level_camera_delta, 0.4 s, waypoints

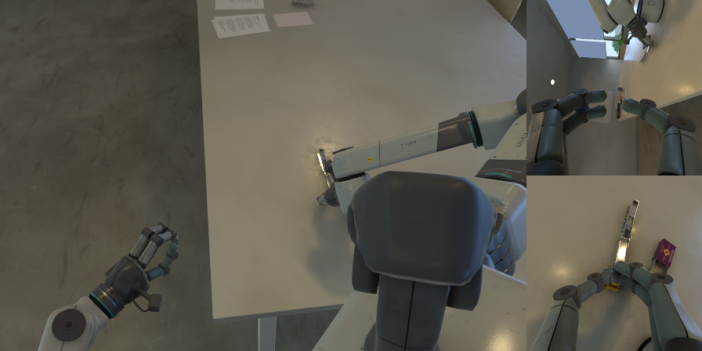R 189 885 752, -5 74 67, 86 -31 40, 6, tips 0 -12 145, 12 9 145, -12 14 147. L -165 703 477, 61 -1 79, 1 100 0, 19, tips 0 19 130, 12 -17 131, -12 -17 131. Camera 905, 0 74 67, 100 -1 0

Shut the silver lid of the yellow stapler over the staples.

R501501500500500500494t500516492i500489496m500479491 L500500500i500500500m500500500
